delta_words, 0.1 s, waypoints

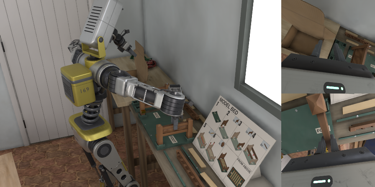R 129 841 1293, -2 100 -1, 27 -1 -96, 15. L -86 618 1859, 57 76 30, 47 0 -88, 38. Base. Camera 933, -3 44 90, 100 6 0

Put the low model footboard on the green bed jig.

R down 5 tipaway 0 close 15 L down 1
